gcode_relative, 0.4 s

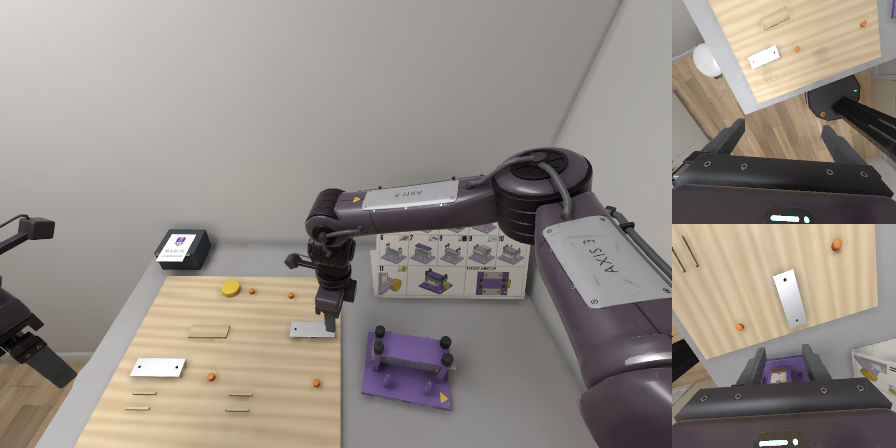R 526 -155 133, -1 -1 -100, 84 -54 0, 51. L 454 273 349, -1 0 -100, -71 -70 1, 110. Base. Camera 139 -26 736, 73 -25 -64, -32 -95 0

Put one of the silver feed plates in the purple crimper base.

T1 G91 G1 X45.8 Y35.0 Z-66.2 A0.4 B0.0 C11.7 S56.1
T2 G91 G1 X-0.6 Y0.1 Z0.2
